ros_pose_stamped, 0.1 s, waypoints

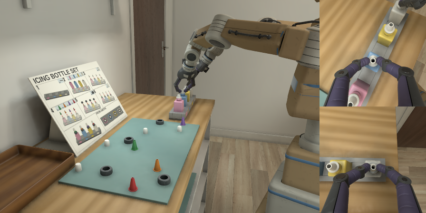R 669 -165 116, 54 18 -83, 34 -94 2, 11, tips 0 -13 146, 0 15 146. L 608 1 116, 41 -35 -84, -64 -77 0, 11, tips 0 15 146, 0 -13 146. Base. Camera -44 1054 425, 57 -76 -30, -80 -60 0
right_pose: {position: {x: 0.6691, y: -0.1654, z: 0.1159}, orientation: {x: -0.941, y: -0.168, z: -0.292, w: 0.043}}
right_gripper: {position: 0.0105}
right_thumb: {thumb_x: 0.0000, thumb_y: -0.0125, thumb_z: 0.1461}
right_index: {index_x: 0.0000, index_y: 0.0146, index_z: 0.1465}
left_pose: {position: {x: 0.6079, y: 0.0006, z: 0.1158}, orientation: {x: 0.902, y: -0.327, z: 0.266, w: 0.099}}
left_gripper: {position: 0.0114}
left_thumb: {thumb_x: 0.0000, thumb_y: 0.0147, thumb_z: 0.1458}
left_index: {index_x: 0.0000, index_y: -0.0133, index_z: 0.1461}
base: {forward: 0.0000, left: 0.0000, turn_left: 0.000}

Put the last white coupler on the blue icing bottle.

right_pose: {position: {x: 0.6689, y: -0.1655, z: 0.1154}, orientation: {x: -0.941, y: -0.167, z: -0.292, w: 0.044}}
right_gripper: {position: 0.0000}
right_thumb: {thumb_x: 0.0000, thumb_y: -0.0099, thumb_z: 0.1452}
right_index: {index_x: 0.0000, index_y: 0.0116, index_z: 0.1455}
left_pose: {position: {x: 0.6078, y: 0.0005, z: 0.1155}, orientation: {x: 0.901, y: -0.330, z: 0.265, w: 0.097}}
left_gripper: {position: 0.0000}
left_thumb: {thumb_x: 0.0000, thumb_y: 0.0128, thumb_z: 0.1452}
left_index: {index_x: 0.0000, index_y: -0.0099, index_z: 0.1448}
